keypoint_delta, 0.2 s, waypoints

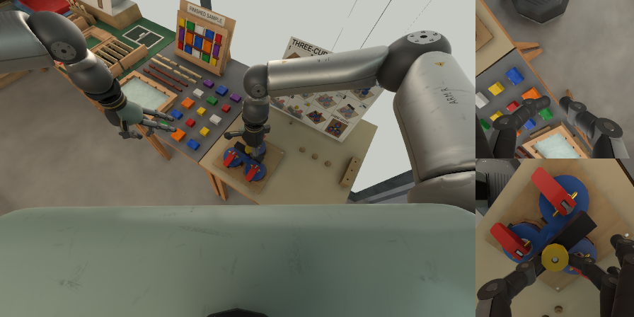R 52 615 331, 1 100 1, -24 0 97, 28, tips 0 -23 144, 23 77 145, 0 23 146, -23 78 145. L -314 506 326, 0 100 0, -95 0 -31, 10, tips 0 15 145, 23 -102 129, 0 -13 146, -23 -102 129. Base. Camera 728, 0 91 42, 100 0 0

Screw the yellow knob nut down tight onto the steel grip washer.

R500500500501501493498501508t500495500i500501500m500505500r500500500 L500500500495501499504501502t500500499i500499500m500500500r500500500 B500500500
